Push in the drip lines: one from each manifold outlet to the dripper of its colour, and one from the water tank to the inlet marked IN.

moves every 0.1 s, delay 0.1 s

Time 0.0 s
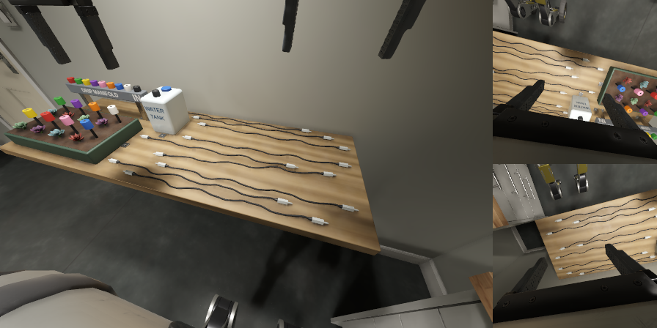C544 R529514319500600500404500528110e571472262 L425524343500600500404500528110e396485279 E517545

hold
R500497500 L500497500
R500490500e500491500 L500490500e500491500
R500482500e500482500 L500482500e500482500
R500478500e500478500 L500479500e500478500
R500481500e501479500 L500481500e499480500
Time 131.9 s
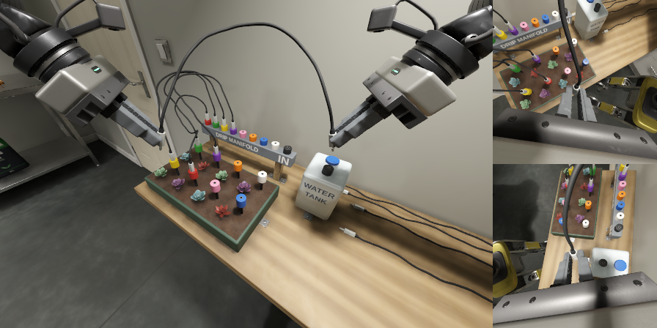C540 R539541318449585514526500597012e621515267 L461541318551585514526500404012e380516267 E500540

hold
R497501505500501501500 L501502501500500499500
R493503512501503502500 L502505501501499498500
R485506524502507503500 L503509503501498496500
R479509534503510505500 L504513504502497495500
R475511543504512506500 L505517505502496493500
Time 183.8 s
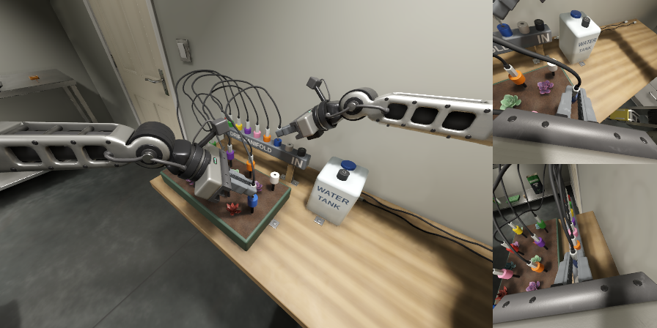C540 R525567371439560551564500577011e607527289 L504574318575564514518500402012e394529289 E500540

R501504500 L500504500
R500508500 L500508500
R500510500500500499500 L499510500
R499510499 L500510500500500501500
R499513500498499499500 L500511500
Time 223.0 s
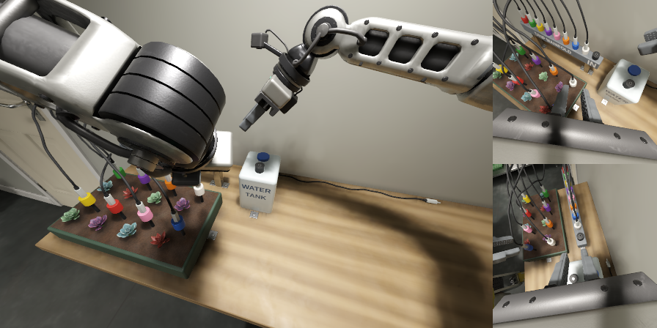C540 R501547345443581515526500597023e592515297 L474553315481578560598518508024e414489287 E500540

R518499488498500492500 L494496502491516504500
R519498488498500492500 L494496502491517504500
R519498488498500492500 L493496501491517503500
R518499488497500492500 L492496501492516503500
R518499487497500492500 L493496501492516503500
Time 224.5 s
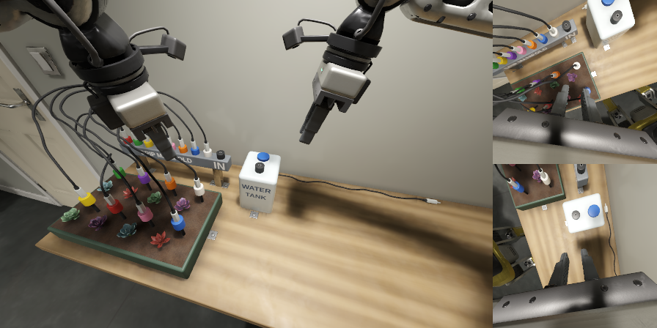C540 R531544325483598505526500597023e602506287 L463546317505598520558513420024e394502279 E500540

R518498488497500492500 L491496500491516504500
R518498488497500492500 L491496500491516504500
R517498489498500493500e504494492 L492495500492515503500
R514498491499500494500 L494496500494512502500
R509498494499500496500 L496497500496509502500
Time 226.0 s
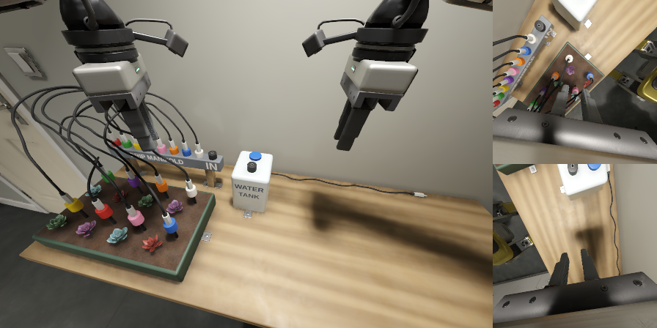C540 R543542317499600500526500597023e604503283 L457543317502600501526500404024e395504282 E500540

B500500437
L501500500500501500500 B500500430
R501500500 B500500426
B500500424
B500500426
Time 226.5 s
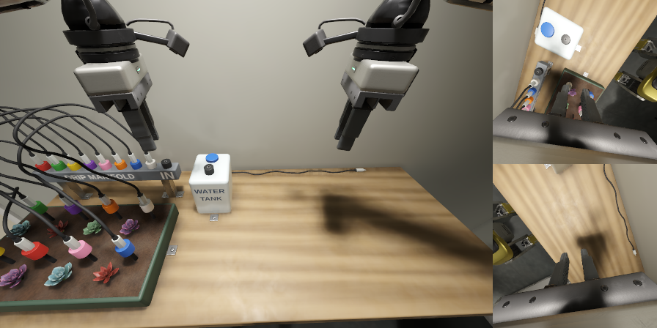C540 R543542318499600500526500597023e604503283 L458543317501600501526500403024e395504282 E500540

B500500430
B500500437
B500500445
B500500456
R499500500 B500500469
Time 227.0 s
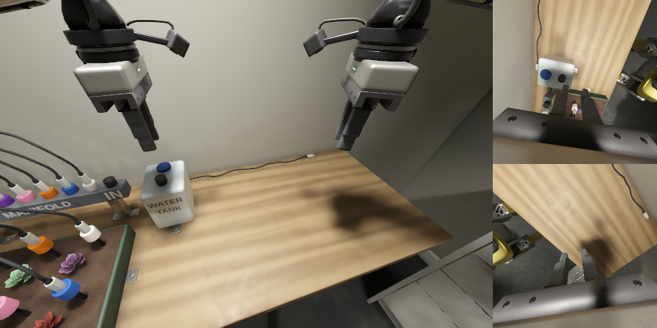C540 R543542318499600500526500597023e604503283 L458543317501600500526500403024e395504282 E500540

L499500500 B500500483
hold
R499500500 L498500500500499500500
R499500500
hold
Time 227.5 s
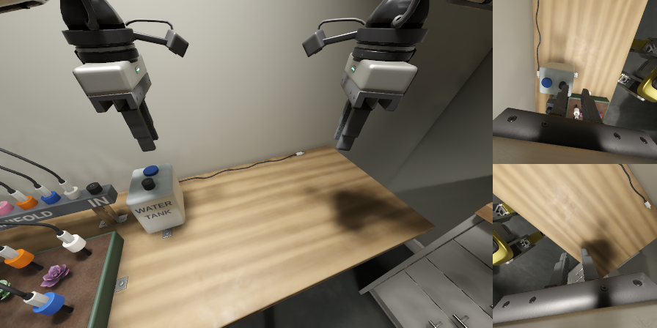C540 R543542318499600500526500597023e604503283 L457543317501600501526500404024e395504282 E500540

hold
R501503505501499499500
R502507511502497497500
R504513520503494495500
R507518529504491492500
R508523537506489490500
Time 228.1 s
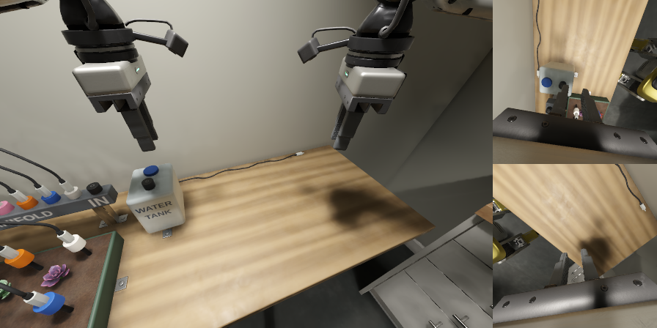C540 R544546324505600503519496598023e601504286 L457543317501600501526500404024e395504282 E500540

R509526542507488489500
R509527544507488489500
R509526544507487489500e485507514
R509526544507487489500e485507513
R509526545508487489500e484510514
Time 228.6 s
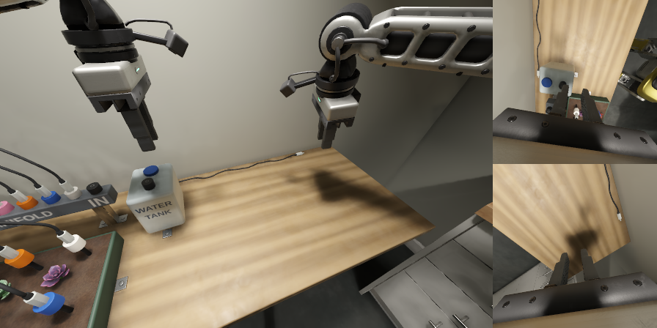C540 R548560346522596518495483598023e593509294 L457543317501600501526500404024e395504282 E500540

R509526545508487489500e484510513
R509526544508487489500
R508525544508488489500
R507526544507488489500
R507527542507488490500
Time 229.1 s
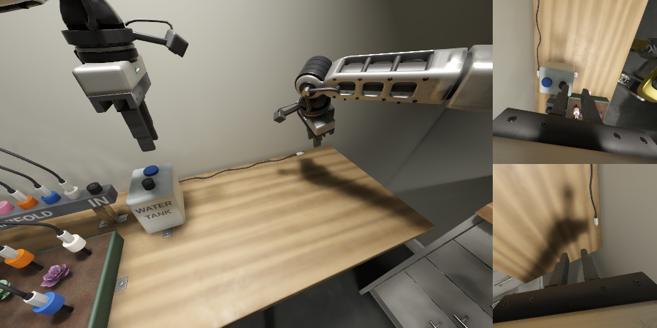C540 R553574370535586536469474592023e584516301 L457543317501600501526500404024e395504282 E500540

R507528540506489491500
R506528536505491492500
R505529533505492493500
R504527529504494495500
R504524524503495496500
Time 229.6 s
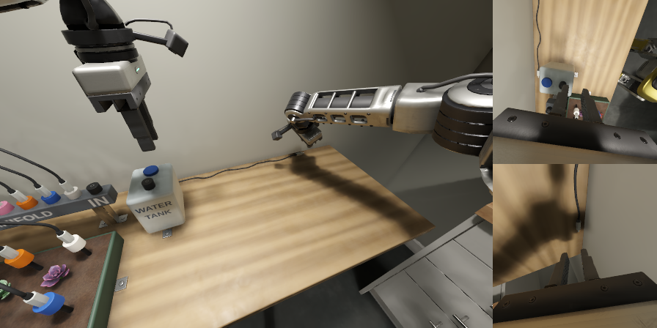C540 R556589389540577550450473582023e574527306 L457543317501600501526500404024e395504282 E500540

R502516517503496497500
R502510511
R501505505501499500500
hold
hold
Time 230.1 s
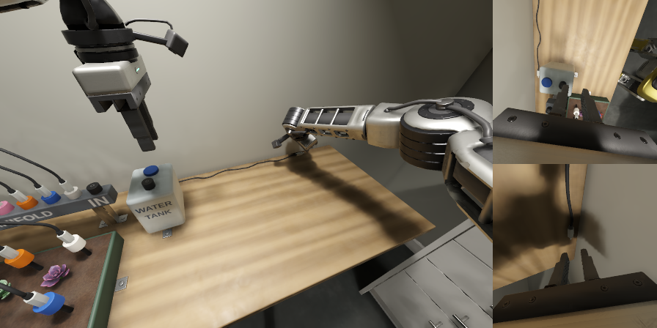C540 R557595396541574554445473579023e570532308 L457543317501600501526500404024e395504282 E500540

hold
R500503502
R499507503501500500500
R498514504502500501500
R498518505502499501500
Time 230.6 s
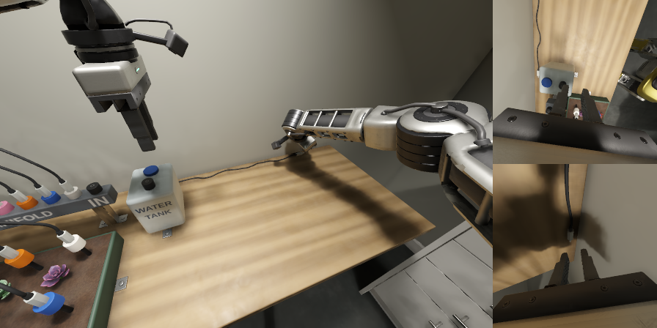C540 R557598397540573555445471578023e569534308 L457543317501600501526500404024e395504282 E500540

R499519505502499501500
R500517504
R500513502
R499510501
R500507500
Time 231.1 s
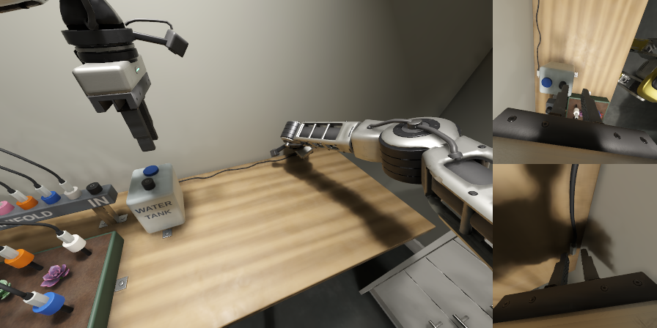C540 R557607399539573557445469577023e566540308 L457543317501600501526500404024e395504282 E500540

R500504500
hold
R500503500
R500503500500500500476
hold
hold
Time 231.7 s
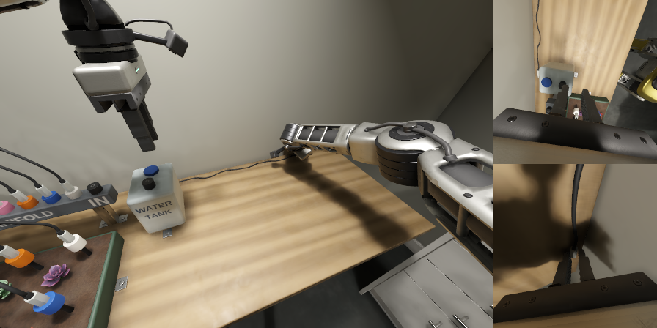C540 R557607399539572557445469577011e566540308 L457543317501600501526500404024e395504282 E500540

R500503500500500501500
hold
hold
R499501498
R498498496
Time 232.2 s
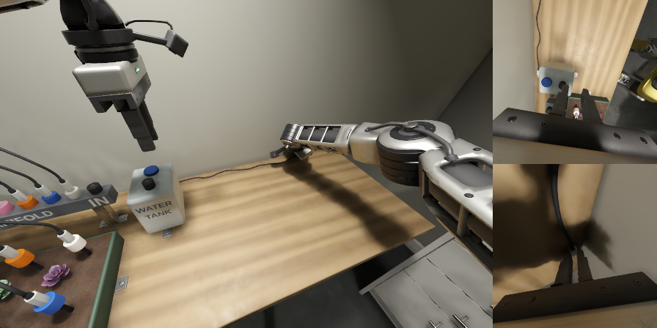C540 R557607398539572557445468577010e566540308 L457543317501600501526500404024e395504282 E500540

R497493493499500500500
R498488491498502499500
R503487489496504498500
R510488490494507497500
R520489492491510495500
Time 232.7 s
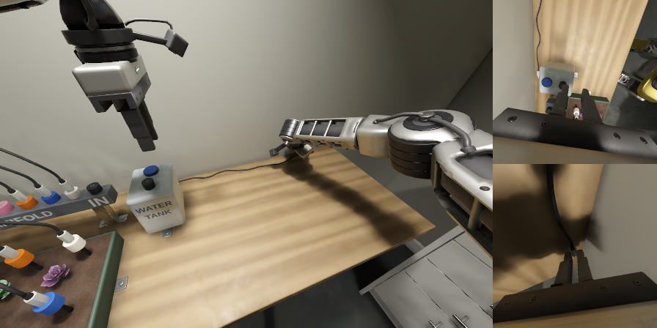C540 R558602394544574551448474582010e568536308 L457543317501600501526500404024e395504282 E500540

R525491493489511494500
R527492491488512494500
R528493489489512495500
R527494482491512496500
R525496475493511497500
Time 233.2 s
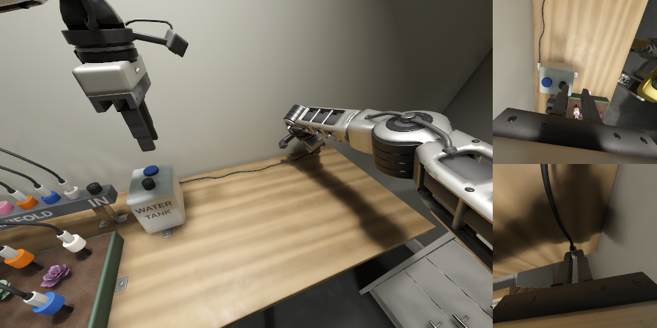C540 R571598389558577527464494593010e562537309 L457543317501600501526500404024e395504282 E500540

R525497467496510498500
R524499460499509499500
R523500456500509499500
R522500456500509500500
R522500456499509500500
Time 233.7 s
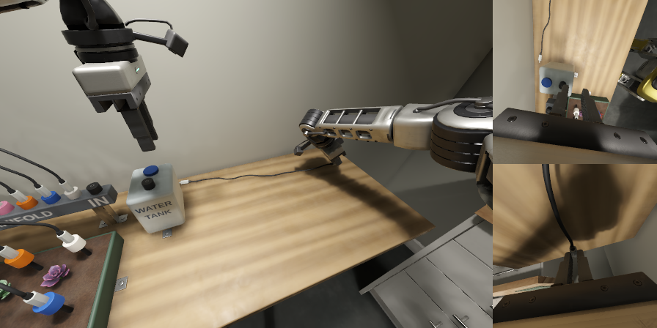C540 R583597370564576513481499598010e580530305 L457543317501600500526500404024e395504282 E500540

R522500455499509500500
R521501455500509500500
R521500455500510501500e531491479
R520500455500511500500
R519500454500511500500
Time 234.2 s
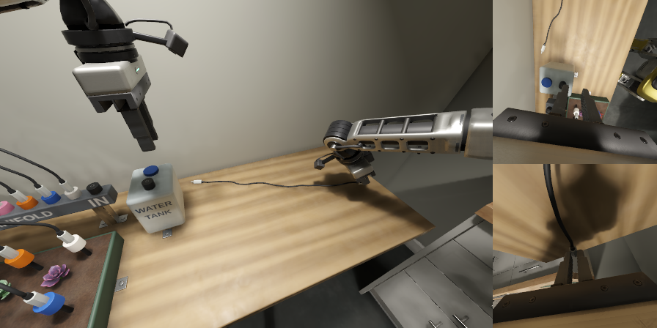C540 R596597343565576501500499600010e602525293 L457543317501600500526500404024e395504282 E500540

R519501454500510500500
R519500455499510500500
R517500458499510500500
R514500464500509500500
R510500474500507500500
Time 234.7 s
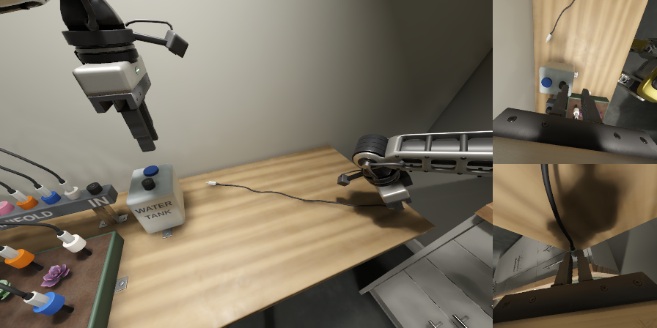C540 R605597321564576490517499599010e615525279 L457543317501600500526500404024e395504282 E500540

R507500484
R503500493499502500500
hold
hold
hold
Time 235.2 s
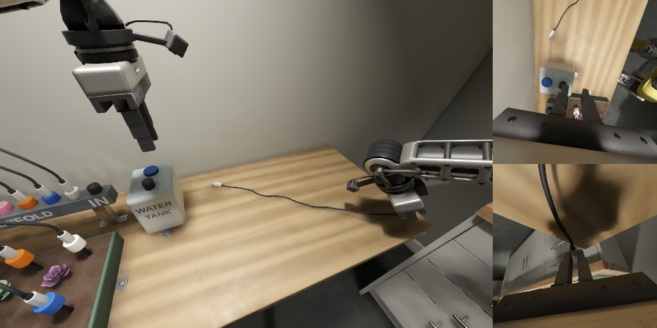C540 R607597316563576486521500598010e617526276 L457543317501600501527500404024e395504282 E500540

R499507501 L501504503500501502496
R497513503 L503509507500503504500
R497516504 L506518513500506508500
R496515504 L509525518500508511500
R496516504 L511530522500509513500
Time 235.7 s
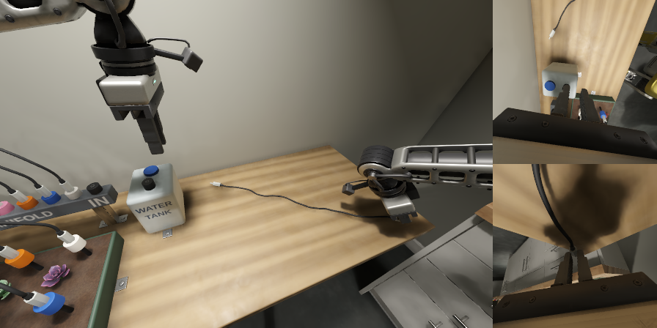C540 R605603318563576486521500598010e615528279 L460550322491600501519502402020e402504288 E500540

R497514504 L512532525500510515500
R498509502 L512534526500511516500
R499503501501500500512 L513534526501511516500
R500501500 L513533526501511515500
L512533527500511515500
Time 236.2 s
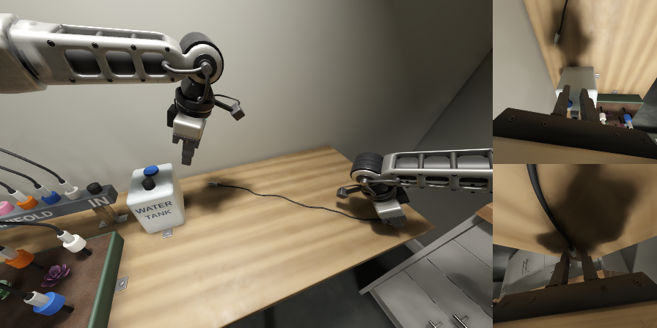C540 R604607319563576487521499598022e614530281 L466568336463593505498505400020e422509301 E500540

L512533527500511515500
L513534526501511514500
L512535524501510512500
L511535522501508511500
L509534519500506509500
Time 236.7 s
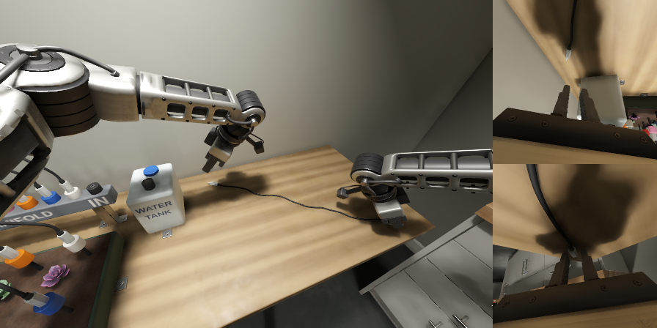C540 R604607319563576487521499598022e614530281 L472586349443581513480502402020e444520308 E500540

R500498500 L508531516500505506500
R500489500 L506523511501504504500
R500480500e502488496 L504514507
R500475500e503488495 L502506503500501501500
R500476500e503489494
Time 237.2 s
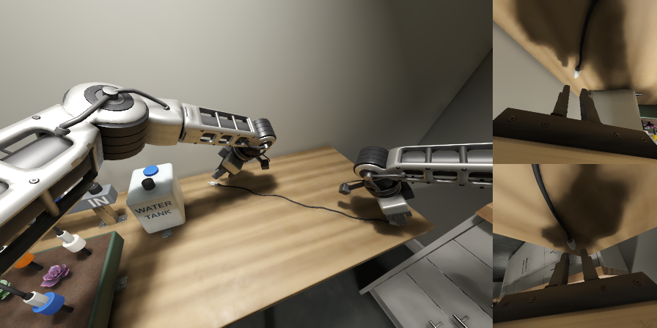C540 R604600319563576487521499598022e615526280 L475597354438577517474500403020e453528308 E500540

R500486499e502494496 Le501498500
hold
R500499500
hold
hold
hold
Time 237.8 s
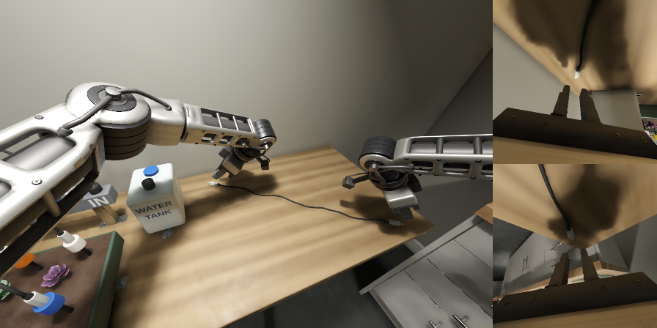C540 R604596319563576487521499598022e615524279 L475596354438577517474500404020e453528308 E500540

R500504500 L499503500
R500508500499501500500 L497508501500499500500
R499514499499502500500 L494514502500497500500
R499518499500503500500 L493519502501497500500
R499520499500503500500 L494520501501498500500
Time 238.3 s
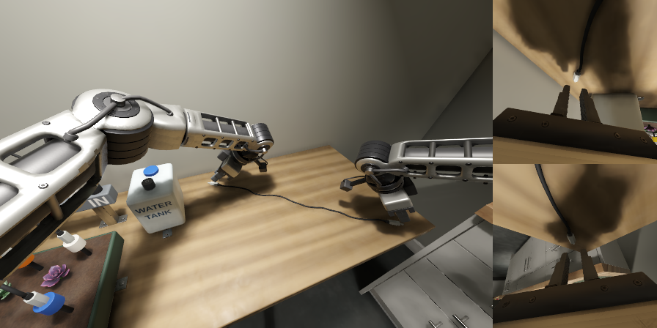C540 R604602318563576485524500597022e614527281 L473602355437577515477500403020e453531308 E500540

R499518500 L496517501500498500500
R500514500500501501500 L498514501
R500510500 L499511501
R500507500500500500500 L500507500
R500504500 L500504500
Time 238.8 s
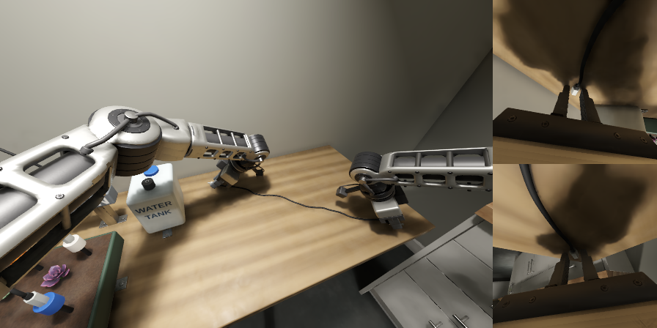C540 R604608318562577483526500597022e613529282 L472609355437577514478500402020e454536308 E500540

R500502500
hold
R500502500500500500477 L500502500500500500480
hold
hold
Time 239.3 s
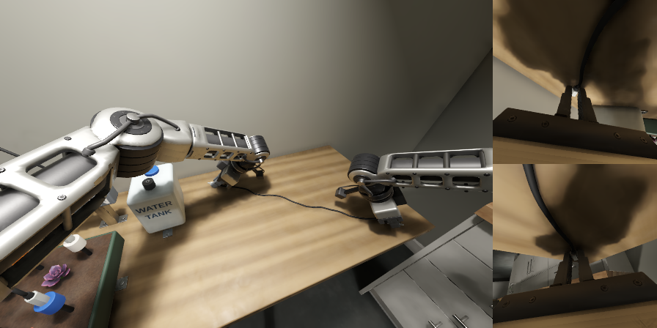C540 R604609319563576484526500597012e613530283 L472609355437576514479500402012e455536308 E500540

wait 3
R500498500 L501498500
R499493500 L502493500
R496484501 L503484500
R493476501500500501500 L505476498500500499500
R490472502500500503500 L504472496500499497500
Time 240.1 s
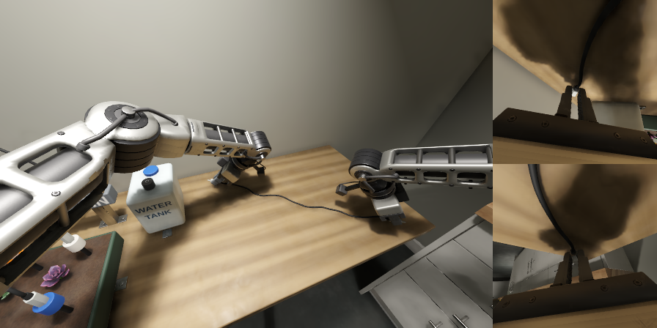C540 R602603319562577484525500597012e613527282 L473603355438577514478500402012e454532308 E500540

R488470501501500506500 L501470494500498494500
R484471500503500510500 L498471490500496489500
R480472499504500514500 L494471487500495485500
R478473499504500516500 L492472486500494483500
R477473499504500517500 L491473485500494482500
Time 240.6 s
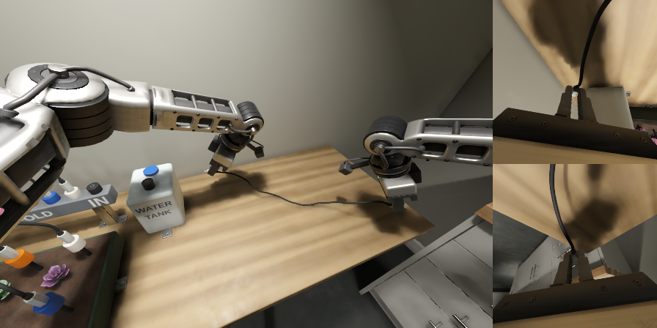C540 R594589319548587488525500597012e617523277 L472589350452587511484504401012e442522308 E500540

R475474499504500518500 L492473484500494482500
R472474499505501518500e506492487 L493473483500494482500
R469474500505501517500 L493474482500494482500
R467474500504500517500 L493474481500494482500
R466474500504500517500 L493474480500494482500
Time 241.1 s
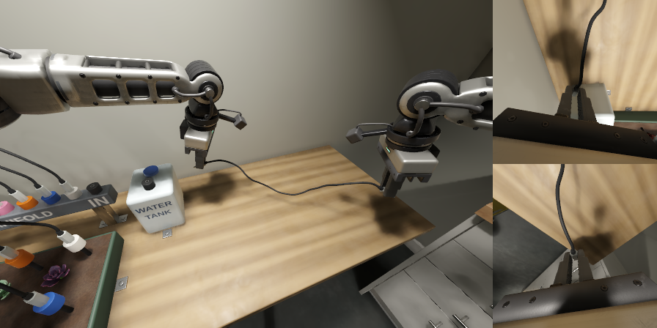C540 R578573318515599496525500597012e620519269 L468573340485599509499509400012e414514299 E500540

R466474500505500518500 L494474480500494482500
R465474500505500518500 L494474480500494482500
R465473500504500518500 L495473481499494482500e467498474
R465473501504500517500 L494473481499494482500
R466473501505500517500e501496497 L494473481500494482500
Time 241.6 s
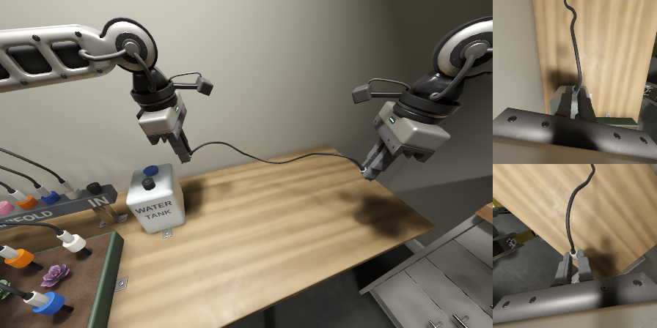C540 R559559318482598504525500597012e621517268 L465558329518598509513507401012e395513286 E500540

R466473500505500518500e500495497 L494473480500494482500
R466472499505500518500 L494472481500494482500
R468474500504500516500 L495474483500494483500
R472477500504500514500 L495477485500495486500
R480483501503500510500 L496484489500497490500
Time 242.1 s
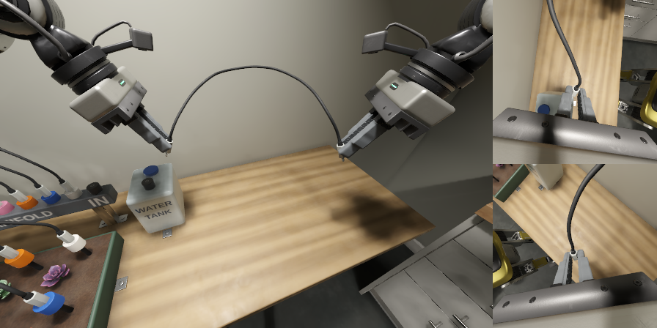C540 R542545318454588512525500597012e621515267 L462544320546588513525501403012e382517271 E500540

R488490500502500507500 L498490493500498493500
R495496500 L500496497
R499499500
L500500500
hold
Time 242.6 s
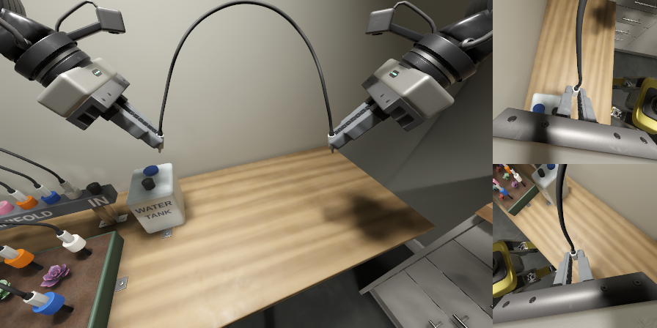C540 R539542318449585514525500597012e621516267 L461542318551585514527500404012e380518267 E500540

hold
hold
hold
hold
B500500501
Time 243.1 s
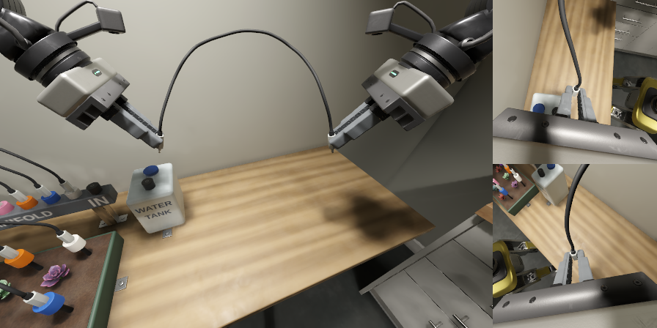C540 R539542318449585514525500597012e621516267 L461542318551585514527500404012e380518267 E500540

B500500508
B500500521
L499500500 B500500535
R499500500 B500500547
R499500500 B500500557
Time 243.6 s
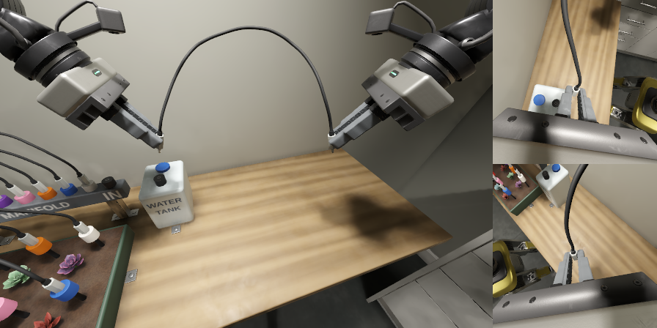C540 R539542318449585514525500597012e621516267 L461542318551585514527500404012e380518267 E500540

L499500500 B500500566
R499500500 B500500572
L499500499 B500500576
R499500500500499500500 B500500576
R500500500 B500500574
